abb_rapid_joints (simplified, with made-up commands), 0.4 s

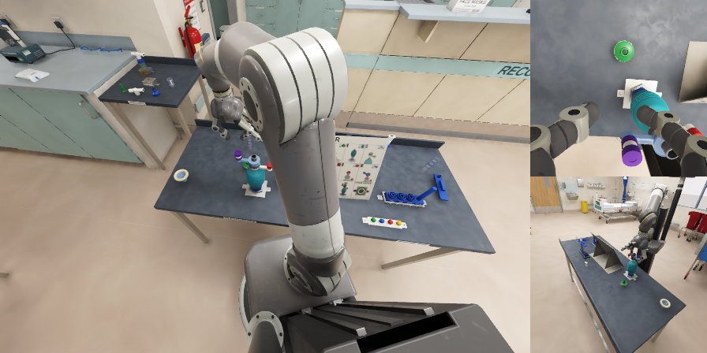R joints -30 18 -15 95 -22 80 100, 572 147 276, 1 -6 -100, -30 -95 6, 40, tips 0 -33 176, 30 124 157, 0 31 178, -30 123 159. Torso joints 683. Base. Camera 10 142 781, 55 -12 -82, -21 -98 0
MoveAbsJ [-30.2,18.3,-15.1,94.6,-21.9,80.4,100.2], v10, fine, tool0;
g_MoveTo 40.2;
Set_thumb [0.0,-32.8,175.7];
Set_index [30.3,124.3,157.1];
Set_middle [0.0,30.7,177.8];
Set_ring [-30.3,122.6,158.9];
Set_torso [683.4];
Set_base [0.0,0.0,0.0];

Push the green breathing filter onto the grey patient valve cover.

MoveAbsJ [-20.8,23.3,-9.3,100.3,-13.8,57.2,71.9], v300, fine, tool0;
g_MoveTo 40.0;
Set_thumb [0.0,-32.1,175.6];
Set_index [30.3,123.5,157.8];
Set_middle [0.0,30.9,177.8];
Set_ring [-30.3,125.1,156.5];
Set_base [-0.1,0.0,0.0];
